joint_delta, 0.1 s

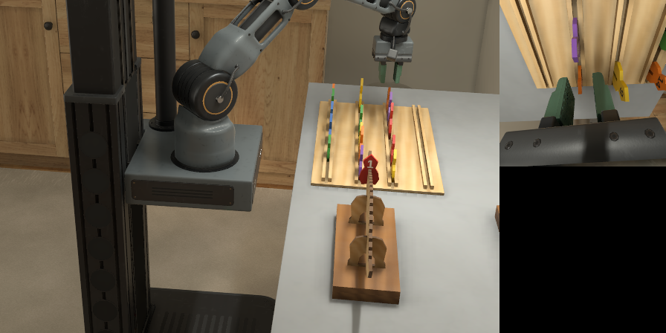R joints -39 43 70 0 68 123, 496 355 128, -1 0 -100, -99 -10 1, 27. Torso joints 397. Base. Camera 299 -1675 888, -7 89 -46, 100 9 2

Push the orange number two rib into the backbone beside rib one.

R475561401502532584500
